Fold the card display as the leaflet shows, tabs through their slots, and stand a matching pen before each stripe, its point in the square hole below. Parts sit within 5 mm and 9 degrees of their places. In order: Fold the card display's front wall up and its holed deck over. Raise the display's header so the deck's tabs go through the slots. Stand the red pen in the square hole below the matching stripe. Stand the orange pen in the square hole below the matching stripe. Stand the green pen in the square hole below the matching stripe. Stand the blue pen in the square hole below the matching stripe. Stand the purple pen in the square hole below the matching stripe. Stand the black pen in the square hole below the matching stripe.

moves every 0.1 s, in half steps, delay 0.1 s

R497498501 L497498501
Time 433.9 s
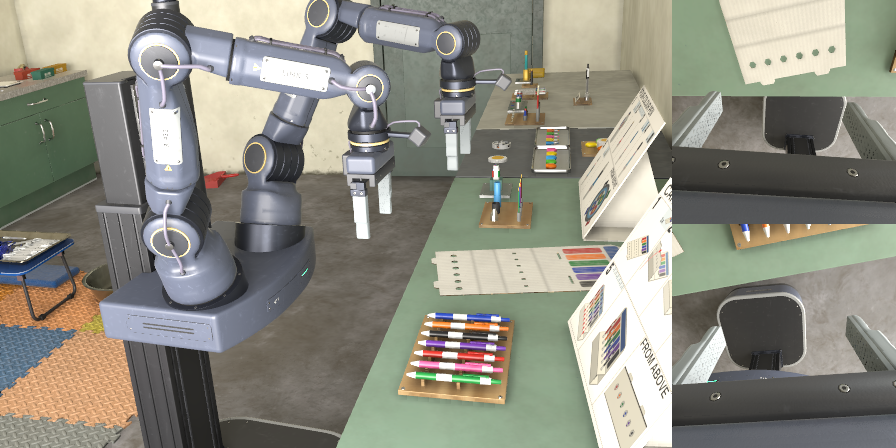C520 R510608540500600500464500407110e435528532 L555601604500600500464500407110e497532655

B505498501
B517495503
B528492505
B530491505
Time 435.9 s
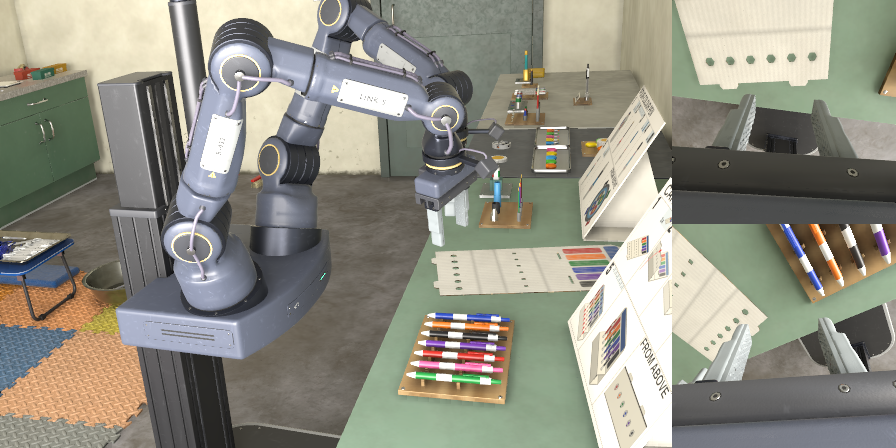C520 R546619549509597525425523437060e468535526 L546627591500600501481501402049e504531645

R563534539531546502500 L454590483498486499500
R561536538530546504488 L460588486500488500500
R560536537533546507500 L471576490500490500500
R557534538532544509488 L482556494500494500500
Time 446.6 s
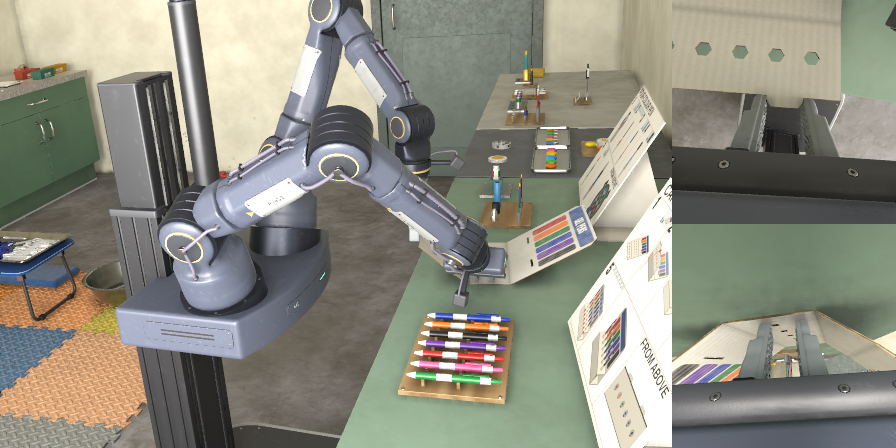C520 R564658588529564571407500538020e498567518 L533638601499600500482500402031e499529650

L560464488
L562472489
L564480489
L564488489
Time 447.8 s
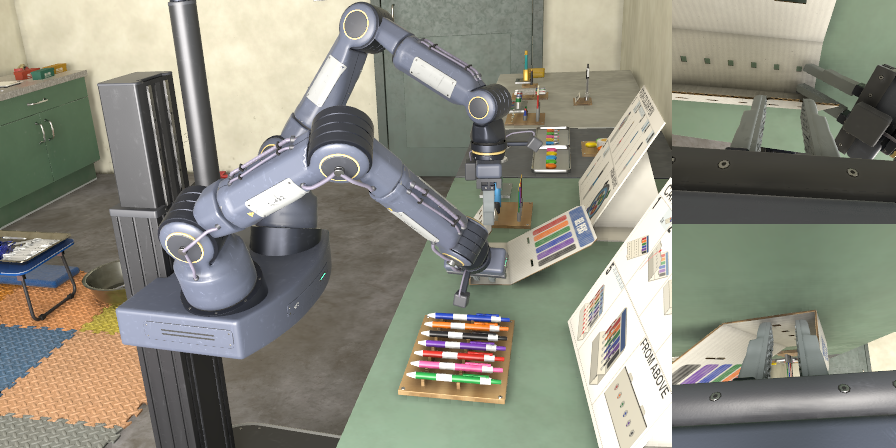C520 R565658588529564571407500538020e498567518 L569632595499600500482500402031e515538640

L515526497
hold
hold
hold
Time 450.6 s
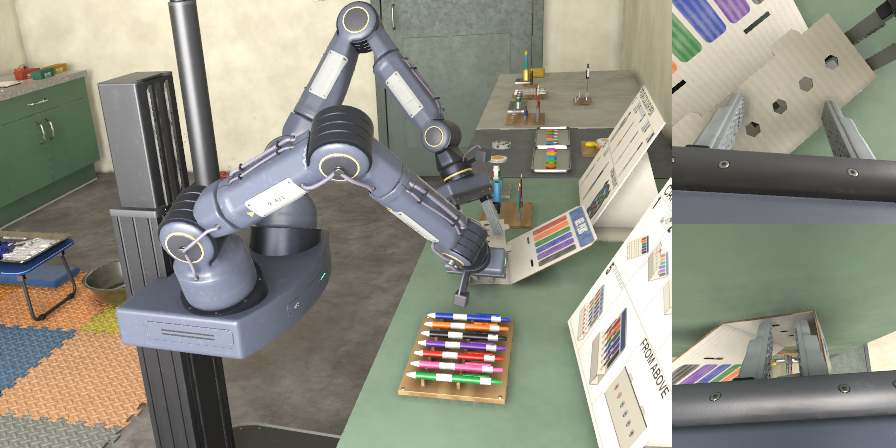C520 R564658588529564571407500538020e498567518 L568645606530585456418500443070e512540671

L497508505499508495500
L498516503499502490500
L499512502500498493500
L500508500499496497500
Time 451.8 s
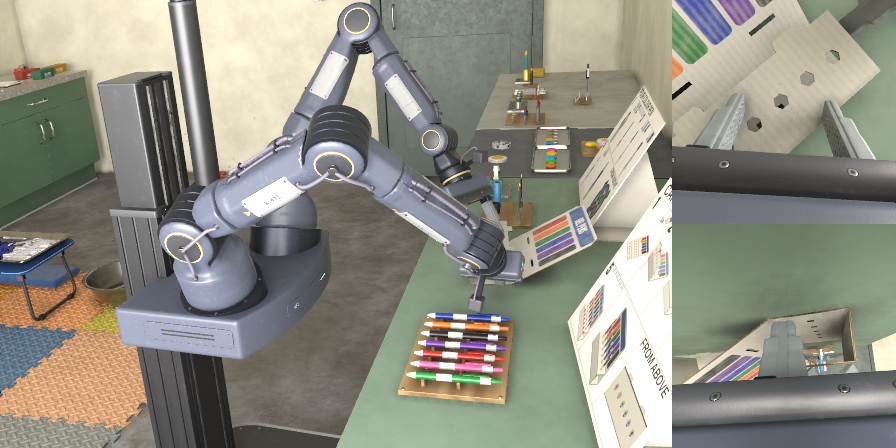C520 R575655575531564570409500540000e498568517 L569646607534582454418503443070e512540673

R603494481500510500500
R603494486498510499500
R592494500498508499500
R571494518
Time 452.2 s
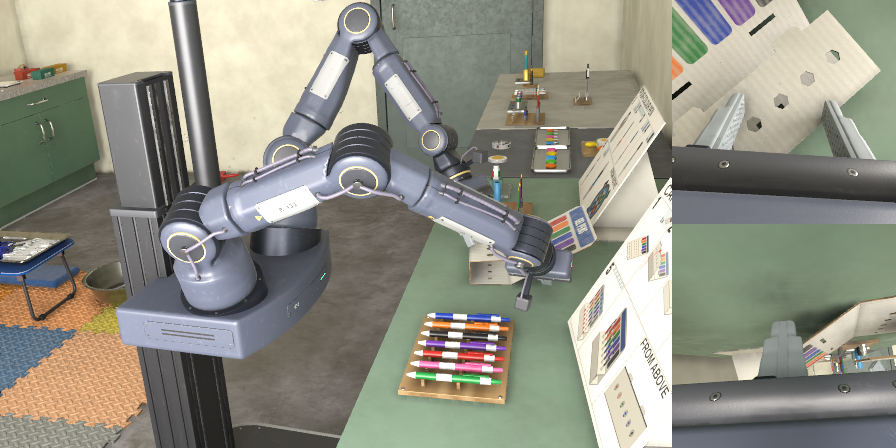C520 R594654572535565568411500545000e505575524 L569646607534582454418503443070e512540673

R535486532501500498500
R502474533501492498500
R475462523500482500500
R460456514500472500500
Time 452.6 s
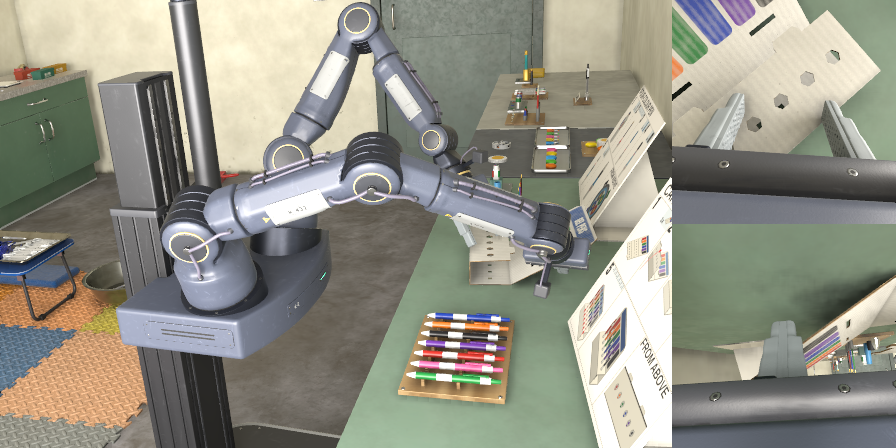C520 R600651578532564569409500542000e510581531 L569646607534582454418503443070e512540673

R449460512500464500500
R446468510501462498500
R447478508500468500500
R455488506500476500500
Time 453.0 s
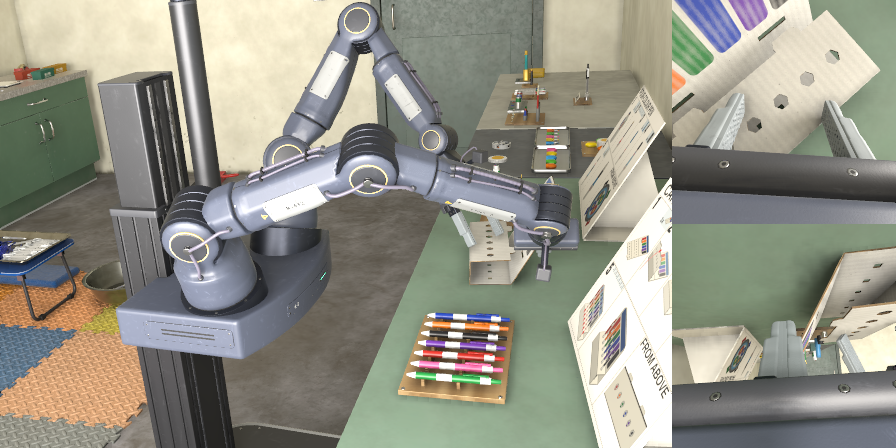C520 R590643580514564575402501518000e508577531 L569646607534582454418503443070e512540672

R472492505502484501500
hold
R496500500
hold
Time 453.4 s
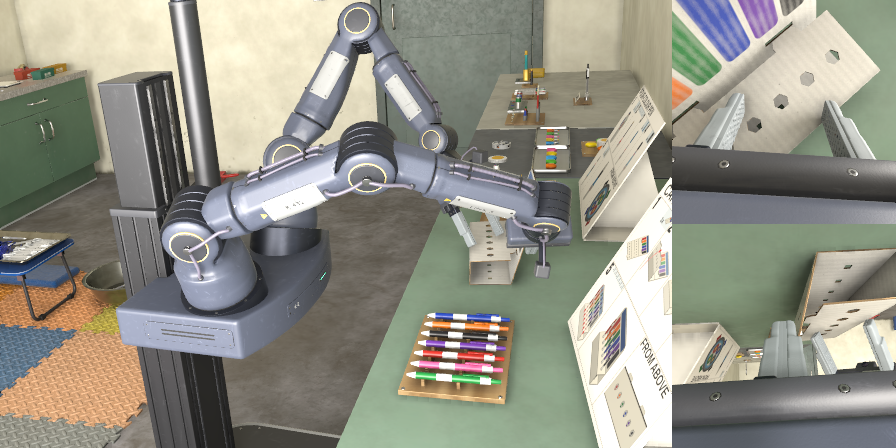C520 R585642581507564577400500509000e508576530 L569646607534582454418503443070e512540673

hold
R496498500
R490498501 L497510501503500502500
R487498502
R490500501498498499500 L496510500502500504500
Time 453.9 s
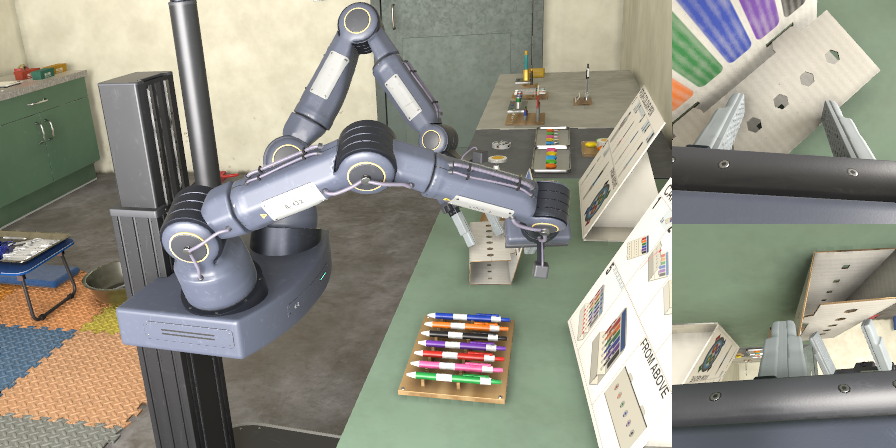C520 R584642581507564577400500509000e507575530 L569646606534583455418502443070e512540672

R490500501 L496510500502500504500
R490500501500500500500 L497510501504500505500
L497510501504500505500
R493500500 L497510501502500504500
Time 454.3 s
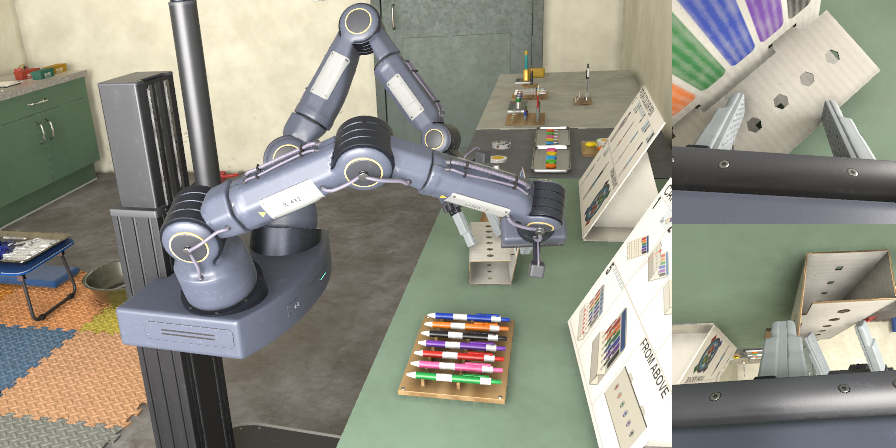C520 R582642581507564576400500509000e506573530 L569646606531584455418500443070e513541673

R493500500
hold
R496500500 L497508501503500499500
R495500501 L496508500502500497500
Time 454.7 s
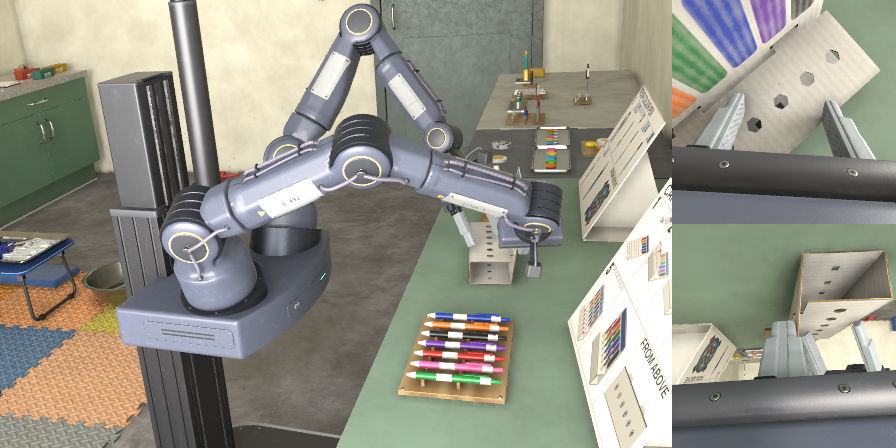C520 R582642582507564576400500509000e506573529 L569646606530584455418499443070e513541673

R490500501
R488498500
R490500501
R490502501
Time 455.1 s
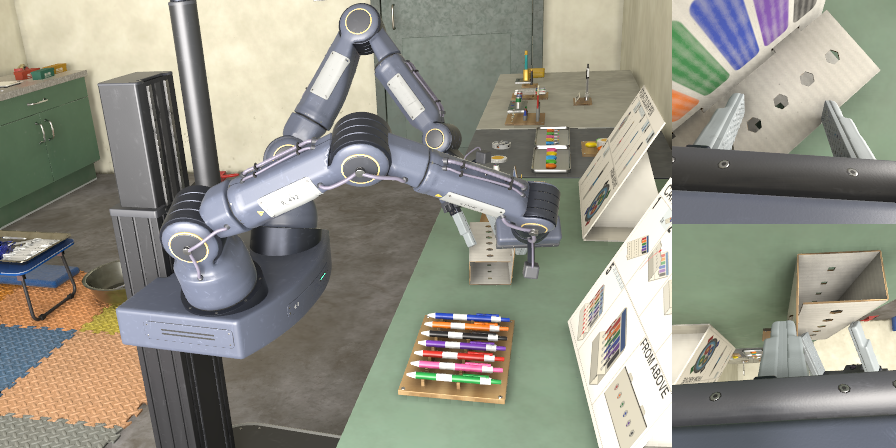C520 R580642582507564576400500509000e505572529 L569646607531584455418500443070e513541673

R491500499
R493500500
hold
hold
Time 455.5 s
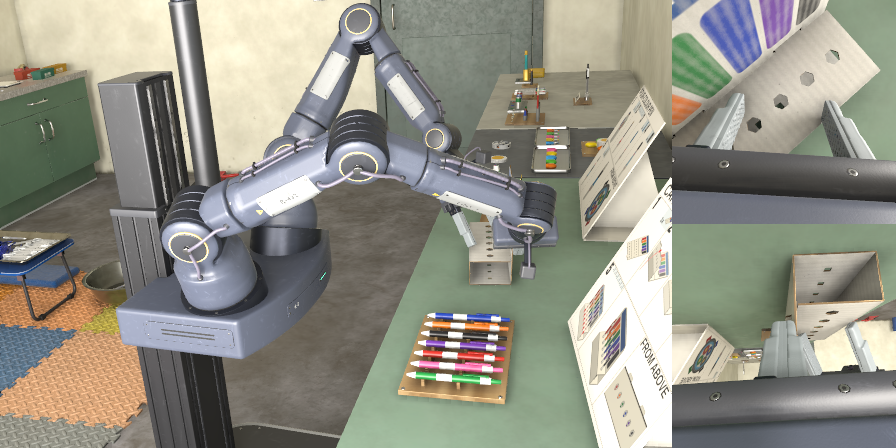C520 R579642582507564576400500509000e505571528 L569646606531584455418500443070e513541673

R498494476497496498500
R499488451494490494500 L497506501
R489484427487480490500 L496490507
R473488415478470485510 L492468514
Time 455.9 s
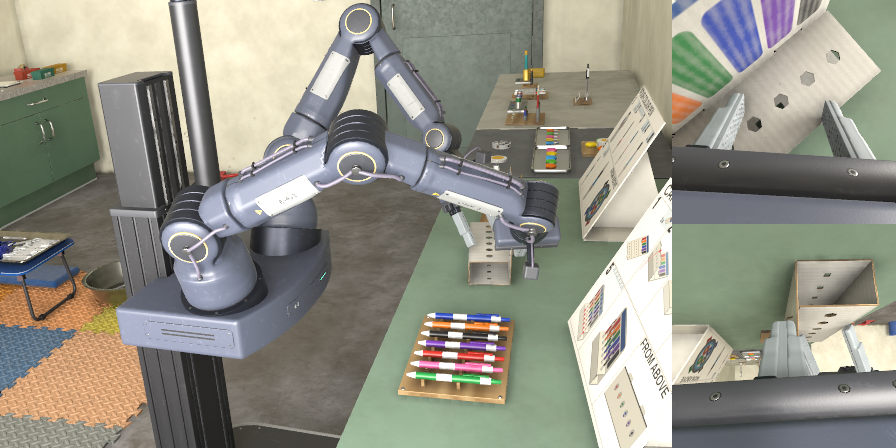C520 R579641577506566575400502506000e504571527 L569646606531584455418500443070e513541673

R459490407474462481508 L491448527500500500500
R452494403473458482512 L491442543498500499500
R452498403474454485500 L497448565
R452500403476452486519 L498454580500500500500
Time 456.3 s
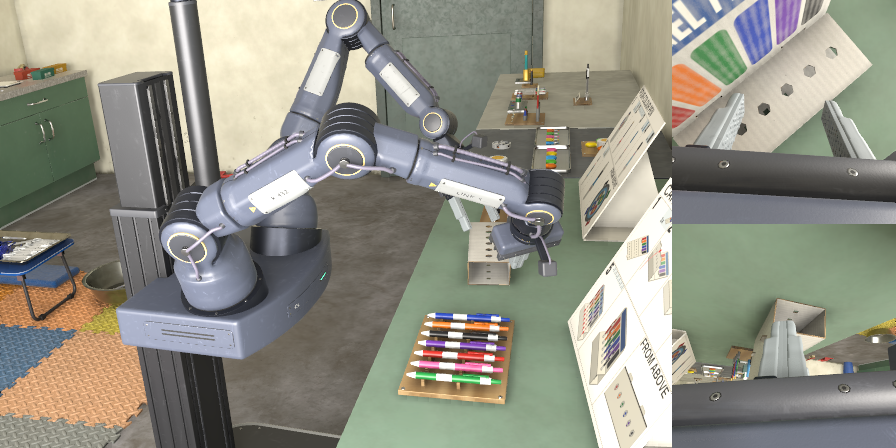C520 R572639558497577563403513479000e500566523 L567637612531584455418500443070e504537678

R451502405477452487500 L498454587
R450502406478452490510 L498454587502500501500
R451504409481452493500 L499456585
R453506410482450494500 L500456583
